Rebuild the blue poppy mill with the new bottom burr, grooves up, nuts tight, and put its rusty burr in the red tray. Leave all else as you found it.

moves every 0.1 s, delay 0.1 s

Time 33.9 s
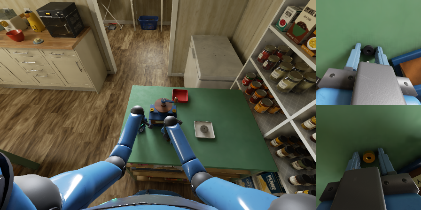C552 R515716341501600500423501564046e542650266 L468716359500600500567500574043e452648281

hold
R500499501
R500493500
R500484500500501500503
R500469503500504500500
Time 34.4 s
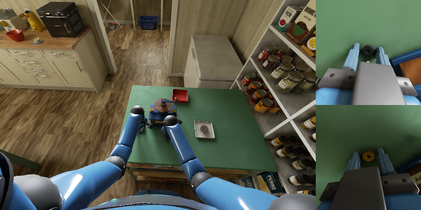C552 R515712341501600500424501564046e542650266 L468716359500600500567500574044e452648281

R500454509500509501500
R500446515500514502500
R500442519500517502500
R500441522503519504500
R499441524508520506500
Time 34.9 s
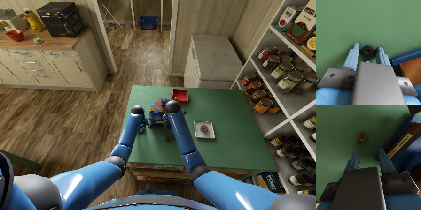C552 R515686348498600502440497580049e541648272 L468716359500600500567500574044e452648281

R498442526511520507500
R497443529512520509500
R495447534510520510500
R493452539506521509500
R491468543497520506500
